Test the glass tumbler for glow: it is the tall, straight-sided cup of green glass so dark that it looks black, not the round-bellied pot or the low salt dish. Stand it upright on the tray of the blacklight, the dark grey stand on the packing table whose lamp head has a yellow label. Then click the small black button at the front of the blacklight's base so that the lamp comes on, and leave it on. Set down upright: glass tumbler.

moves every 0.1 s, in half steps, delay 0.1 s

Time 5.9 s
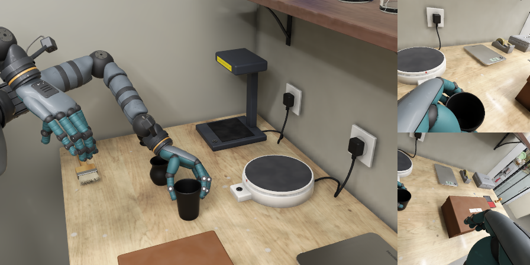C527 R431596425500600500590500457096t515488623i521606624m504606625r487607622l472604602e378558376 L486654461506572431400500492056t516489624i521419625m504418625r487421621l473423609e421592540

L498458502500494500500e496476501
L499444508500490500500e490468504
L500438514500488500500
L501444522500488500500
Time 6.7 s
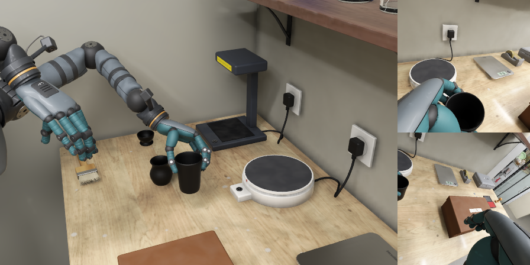C527 R431596425500600500590500457096t515488623i521606624m504606625r487607622l472604602e378558376 L488637466514572432402500480056t516489624i521419625m504418625r487421621l473423609e415587544

hold
L499496504500498498500
L505494534500488498500
L515492567500480500500
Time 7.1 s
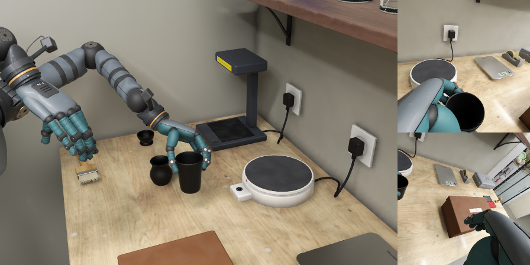C527 R431596425500600500590500457096t515488623i521606624m504606625r487607622l472604602e378558376 L489637467515572432402500478056t516489624i521419625m504418625r487421621l473423609e415587544

L523492592500472500500
L526492601500468500500
L524494603502468500500
L524494601502468500500
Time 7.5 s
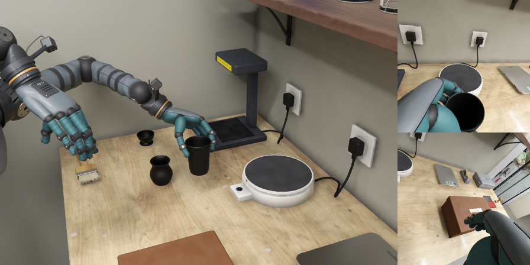C527 R431596426500600500590500457096t515488623i521606624m504606625r487607622l472604602e378558376 L495636488529572437409500458056t516489624i521419625m504418625r487421621l473423609e407599551

L526494601500466500500
L526494603500466500500
L526496603500466500500e494510501
L526500603502466500500e496496503
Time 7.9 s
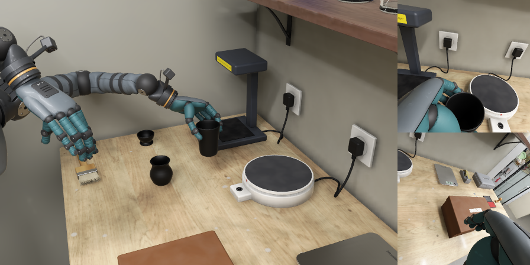C527 R431596425500600500590500457096t515488623i521606624m504606625r487607622l472604602e378558376 L502635511544572446422499437056t516489624i521419625m504418625r487421621l473423609e402611552

L526502601502466500500
L526504599500468498500
L528506601500468498500
L528506601502466500500
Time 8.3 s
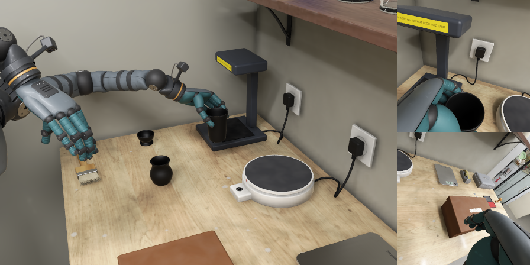C527 R431596425500600500590500457096t515488623i521606624m504606625r487607622l472604602e378558376 L509637534556572458441499420056t516489624i521419625m504418625r487421621l473423609e402611552

L526508599502466500500
L524510599500466500500
L522512600500466500500e554396469
L521512594502468500500e567418449
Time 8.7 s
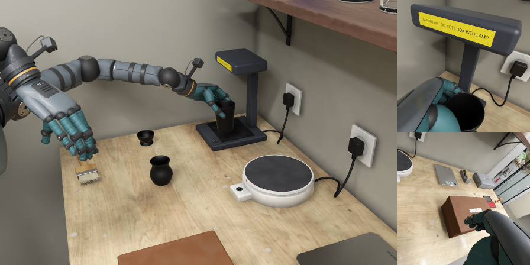C527 R431596425500600500590500457096t515488623i521606624m504606625r487607622l472604602e378558376 L516640557564572474463499407056t516489624i521419625m504418625r487421621l473423609e407599551

L518528560500478500500e565462447
L511534531502488498500t499476496m501508498r501503500e550494458
L500532512
L494522501500498500500
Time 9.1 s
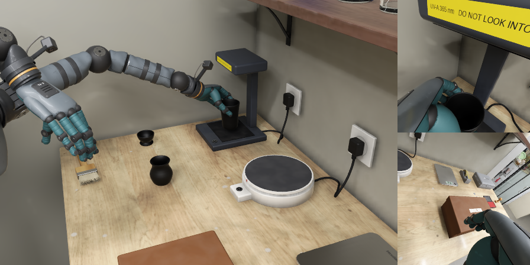C527 R431596425500600500590500457096t515488623i521606624m504606625r487607622l472604602e378558376 L521646570567572484476500403056t515489624i521420625m504418625r487421621l473423609e419589542

hold
hold
hold
hold
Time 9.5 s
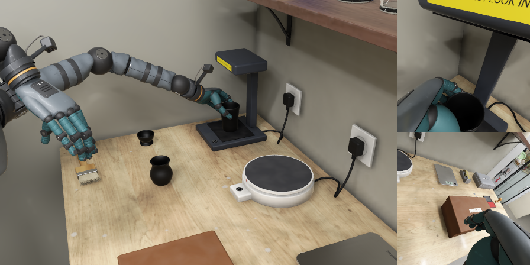C527 R431596425500600500590500457096t515488623i521606624m504606625r487607622l472604602e378558376 L521648570568572483476500403056t515489624i521420625m504418625r487421622l473423609e420590540

hold
hold
L494500499t500487499i500506499m500504499r500502500
Lt499500500i500501500m500501500r500501500
Lt500501500i500499500m500499500r500499500l500499500
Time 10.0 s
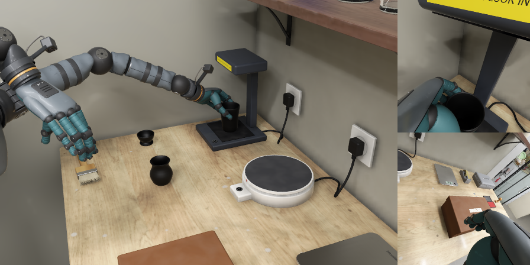C527 R431596425500600500590500457096t515488623i521606624m504606625r487607622l472604602e378558376 L521648570567572484476500403056t515490624i521419625m504418625r487421622l473423609e421590540

Lt500501500i500498500m500498500r500498500l500498500
Lt500501500i500498500m500497500r500497500l500497500
Lt499502500i500497500m500497500r500497500l500496500
Lt500507500i500492500m500492500r500489500l500491500
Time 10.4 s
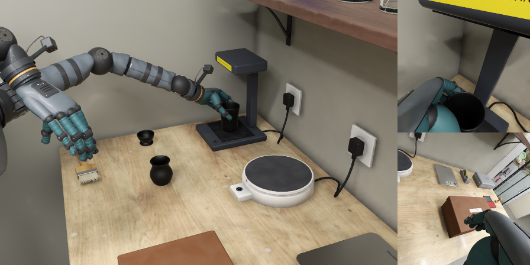C527 R431596425500600500590500457096t515488623i521606624m504606625r487607622l472604602e378558376 L521649570567572484476500403061t515492624i521417625m504415625r487418622l473420609e421590540

L493496497t500508500i500490500m500491500r500488500l500488498
Lm500494500
hold
hold
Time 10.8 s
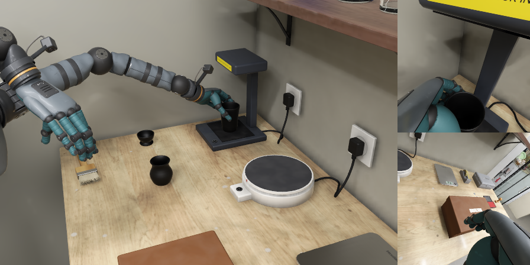C527 R431596425500600500590500457096t515488623i521606624m504606625r487607622l472604602e378558376 L520649570567572484476500403078t515500624i521407625m504406625r487406622l473408608e420590540

hold
L486488502t500502500i500497500m500497500r500497500l500498500
L469470507
L456462505500500502500t500504500i500495500m500495500r500495500l500496498e441522550
L455464497t500504500m500496500l500495498e437560548
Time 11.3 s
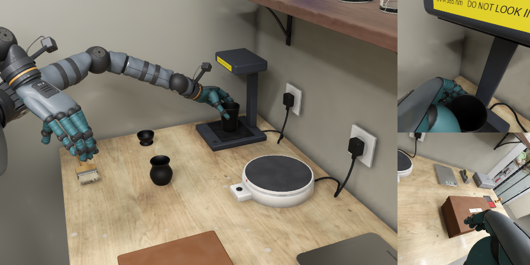C527 R431596425500600500590500457096t515488623i521606624m504606625r487607622l472604602e378558376 L518646571567572484477500403083t515502624i521404625m504404625r487404622l472405607e416590544

L458464490500500502500e447584535
L460464488501500504500t500501500e460590514
L453476469504500512500i500499500r501499500
L447490433505502521500
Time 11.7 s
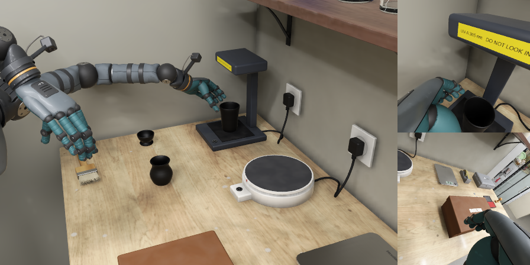C527 R431596425500600500590500457096t515488623i521606624m504606625r487607622l472604602e378558376 L509639570565574484477500403091t515506624i521401625m504400625r487400622l473402605e404607552

L452514416509500529500r500499500
L468538412509500531500
L483550428506502527500
L490548451503500522500
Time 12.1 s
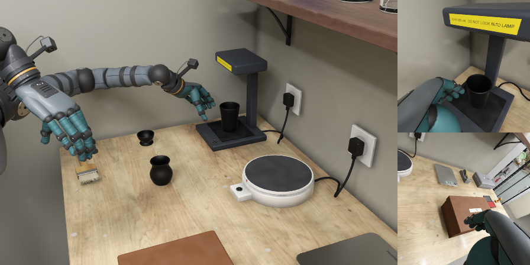C527 R431596425500600500590500457096t515488623i521606624m504606625r487607622l472604602e378558376 L500642554550586489477501403091t515506624i522400625m504400625r487399622l473401605e404607552

L492532473502500514500
hold
hold
hold
